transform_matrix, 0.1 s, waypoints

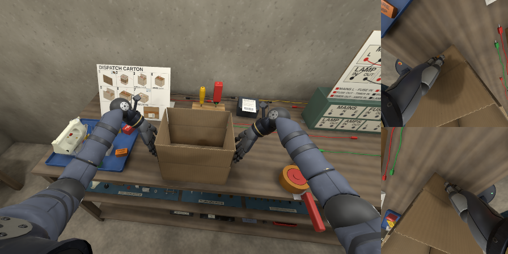R 597 17 157, -19 95 -27, 3 -27 -96, 25, tips 56 104 74, 27 141 100, 4 146 109, -17 141 101, -40 123 85. L 553 242 157, 18 -95 -26, 7 -25 97, 26, tips 55 -104 74, 27 -142 98, 4 -147 108, -18 -147 93, -40 -123 85. Base. Head 16 46. Camera 129 24 694, 67 20 -71, 28 -96 0
right matrix: 0.982 0.026 -0.189 0.597 0.189 -0.266 0.945 0.017 -0.026 -0.964 -0.266 0.157; gripper: 0.025; thumb: 0.056 0.104 0.074; index: 0.027 0.141 0.100; middle: 0.004 0.146 0.109; ring: -0.017 0.141 0.101; little: -0.040 0.123 0.085
left matrix: 0.982 0.073 0.177 0.553 0.189 -0.251 -0.949 0.242 -0.025 0.965 -0.260 0.157; gripper: 0.026; thumb: 0.055 -0.104 0.074; index: 0.027 -0.142 0.098; middle: 0.004 -0.147 0.108; ring: -0.018 -0.147 0.093; little: -0.040 -0.123 0.085
base: 0.000 0.000 0.000
head: 0.286 0.795

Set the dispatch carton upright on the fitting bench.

right matrix: 0.976 0.150 -0.156 0.590 0.189 -0.234 0.954 -0.002 0.107 -0.961 -0.257 0.185; gripper: 0.028; index: 0.027 0.143 0.097; middle: 0.004 0.151 0.104; ring: -0.017 0.144 0.099; little: -0.040 0.123 0.084
left matrix: 0.976 -0.051 0.209 0.540 0.188 -0.271 -0.944 0.257 0.105 0.961 -0.254 0.186; gripper: 0.028; thumb: 0.057 -0.104 0.074; index: 0.027 -0.143 0.098; middle: 0.004 -0.151 0.104; ring: -0.018 -0.146 0.096; little: -0.040 -0.122 0.085
head: 0.276 0.795
